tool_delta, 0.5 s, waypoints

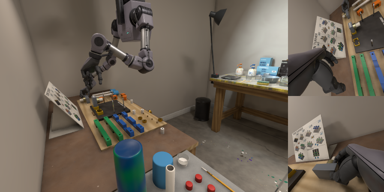R -587 408 1274, 43 51 -75, -86 -1 -51, 22, tips 16 28 124, 22 65 125, 5 64 125, -11 40 61, -27 38 55. L -277 168 738, 16 93 -34, 87 -30 -40, 65, tips 15 -7 125, 24 -86 125, 5 -87 125, -11 -40 66, -27 -37 60. Base. Camera 466, -2 32 95, 100 5 0

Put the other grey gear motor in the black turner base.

R531499484504480484485t503529489i499484494m500485493r500501496l500501497 L499500500499500500501t500500500i500500500m500499500r500500499l500500500 B500500500
